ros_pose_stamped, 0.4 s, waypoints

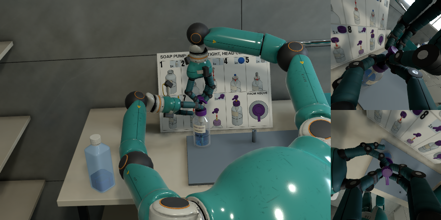R 591 -243 995, 3 -1 -100, -7 -100 1, 12, tips 0 -15 144, 12 16 146, -12 13 146. L 592 -236 963, -21 -91 -34, -87 2 49, 26, tips 0 7 143, 12 -8 143, -12 -64 147. Base. Camera -578 674 1768, 73 -48 -48, -58 -81 -7
right_pose: {position: {x: 0.5913, y: -0.2430, z: 0.9950}, orientation: {x: 0.999, y: -0.037, z: 0.017, w: 0.006}}
right_gripper: {position: 0.0117}
right_thumb: {thumb_x: 0.0000, thumb_y: -0.0146, thumb_z: 0.1441}
right_index: {index_x: 0.0115, index_y: 0.0157, index_z: 0.1458}
right_middle: {middle_x: -0.0115, middle_y: 0.0126, middle_z: 0.1461}
left_pose: {position: {x: 0.5922, y: -0.2365, z: 0.9626}, orientation: {x: 0.665, y: -0.479, z: 0.220, w: 0.529}}
left_gripper: {position: 0.0261}
left_thumb: {thumb_x: 0.0000, thumb_y: 0.0072, thumb_z: 0.1432}
left_index: {index_x: 0.0115, index_y: -0.0076, index_z: 0.1434}
left_middle: {middle_x: -0.0115, middle_y: -0.0643, middle_z: 0.1465}
base: {forward: 0.0000, left: 0.0000, turn_left: 0.000}

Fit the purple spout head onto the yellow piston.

right_pose: {position: {x: 0.5915, y: -0.2444, z: 0.9854}, orientation: {x: 0.999, y: -0.037, z: 0.012, w: 0.008}}
right_gripper: {position: 0.0000}
right_thumb: {thumb_x: 0.0000, thumb_y: 0.0156, thumb_z: 0.1270}
right_index: {index_x: 0.0115, index_y: -0.0150, index_z: 0.1297}
right_middle: {middle_x: -0.0115, middle_y: -0.0125, middle_z: 0.1337}
left_pose: {position: {x: 0.5939, y: -0.2362, z: 0.9606}, orientation: {x: 0.667, y: -0.478, z: 0.220, w: 0.528}}
left_gripper: {position: 0.0113}
left_thumb: {thumb_x: 0.0000, thumb_y: -0.0077, thumb_z: 0.1354}
left_index: {index_x: 0.0105, index_y: 0.0080, index_z: 0.1349}
left_middle: {middle_x: -0.0115, middle_y: -0.0637, middle_z: 0.1462}
base: {forward: 0.0000, left: 0.0002, turn_left: 0.000}
